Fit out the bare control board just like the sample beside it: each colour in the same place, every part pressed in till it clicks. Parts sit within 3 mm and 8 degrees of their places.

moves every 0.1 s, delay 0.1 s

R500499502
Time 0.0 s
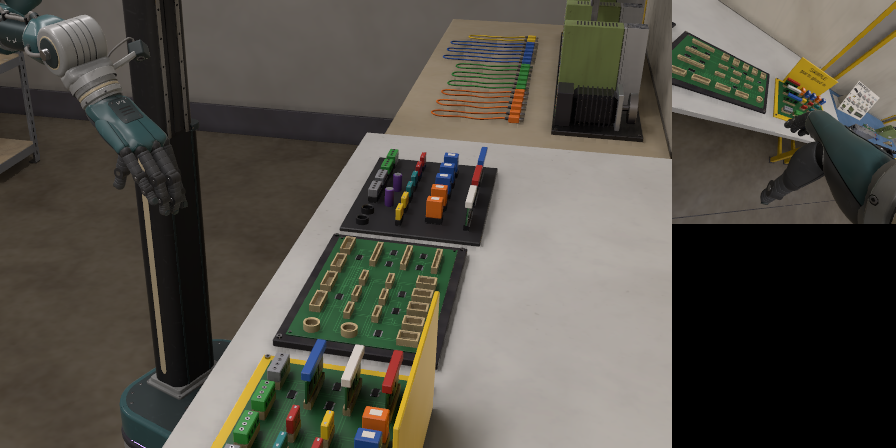C526 R430623529500600501581500442096t515488623i521606624m504606625r487607622l472604602e353576601

B500498502
B500493506
B501486513
B502479520
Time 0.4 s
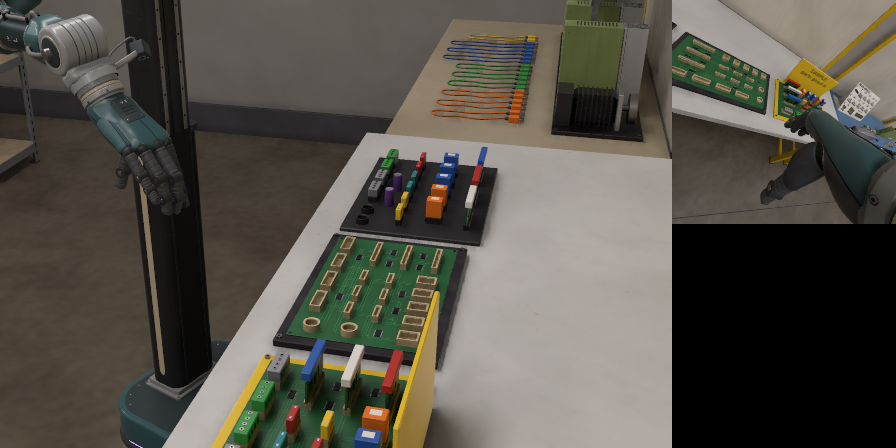C526 R431623528500600501582501443096t515488623i521606624m504606625r487607622l472604602e353576599

B503472526
B503467530
B503463534
B504460537
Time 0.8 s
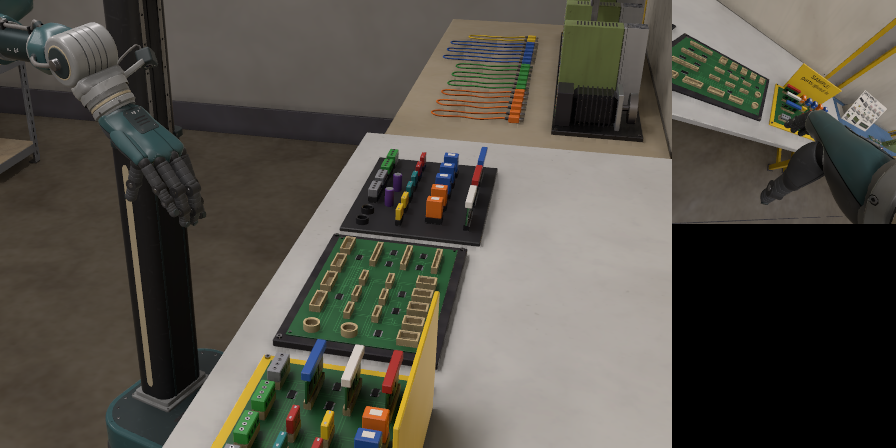C526 R439624518500600501586501449096t515488623i521606624m504606625r487607622l472604602e355576585

B504458539
B504458539
B504458539
B504460538
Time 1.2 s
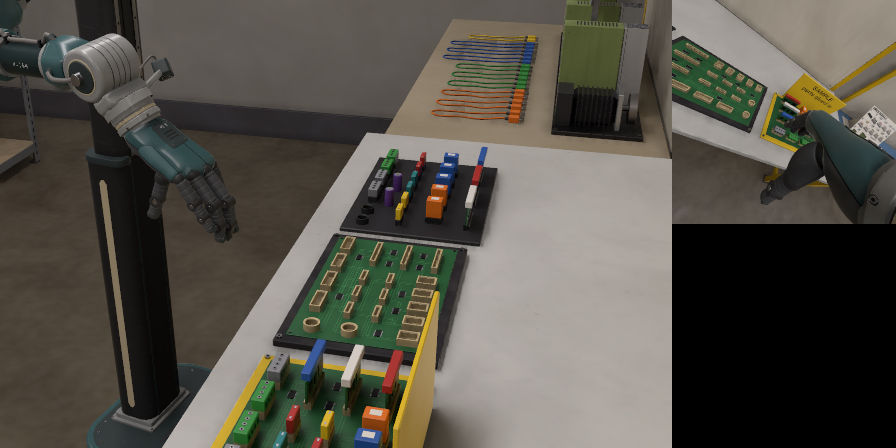C526 R450623505500600501592501460096t515488623i521606624m504606625r487607622l472604602e359576562

B504463535
B503467531
B502471526
B502477521
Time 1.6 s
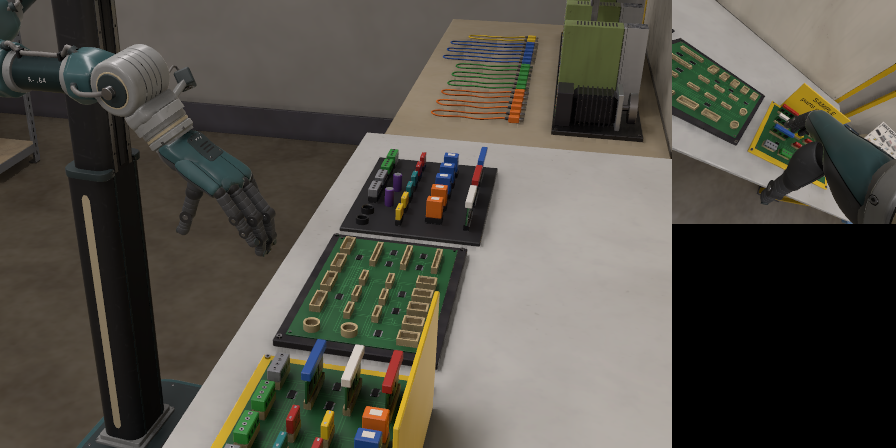C526 R462624496500600501595501470096t515488623i521606624m504606625r487607622l472604602e366576542

B501484515
B501491509
hold
hold
